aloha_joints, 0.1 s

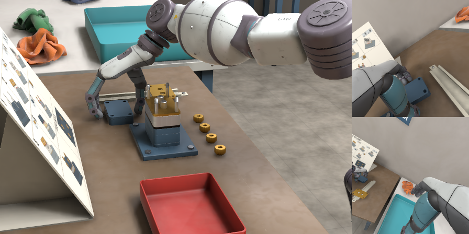R joints 29 106 -4 127 85 -58 42, 545 -429 444, 0 0 -100, 100 0 0, 119, tips 21 -14 152, 30 130 154, 6 130 155. L joints 73 24 -78 85 24 -71 74, 797 11 22, 2 0 -100, -99 -12 -2, 77, tips 22 -9 153, 34 -106 154, 9 -106 154. Torso joints 524. Camera 837 1342 585, -12 -91 -40, -99 13 1
[1.282, 0.427, -1.359, 1.487, 0.418, -1.239, 1.290, 0.64, 0.022, -0.009, 0.153, 0.034, -0.106, 0.154, 0.009, -0.106, 0.154, 0.510, 1.854, -0.067, 2.218, 1.476, -1.015, 0.727, 1.00, 0.021, -0.014, 0.152, 0.030, 0.130, 0.154, 0.006, 0.130, 0.155, 0.524]

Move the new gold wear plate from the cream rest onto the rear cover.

[1.284, 0.429, -1.357, 1.492, 0.420, -1.244, 1.289, 0.68, 0.022, -0.006, 0.153, 0.034, -0.109, 0.154, 0.009, -0.109, 0.154, 0.511, 1.854, -0.067, 2.218, 1.477, -1.015, 0.727, 1.00, 0.021, -0.014, 0.152, 0.030, 0.130, 0.154, 0.006, 0.130, 0.155, 0.524]
